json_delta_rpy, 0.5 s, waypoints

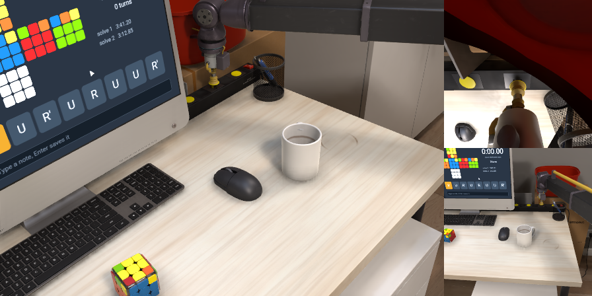R 898 396 48, 0 1 -100, 22 -98 0, 0. Camera 52 1211 698, 58 -57 -59, -72 -69 -5

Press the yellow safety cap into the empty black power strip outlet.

{"arm": {"position": {"x": -2.6, "y": -3.5, "z": -4.0}, "rotation": {"roll": -0.3, "pitch": 0.1, "yaw": -0.1}}}
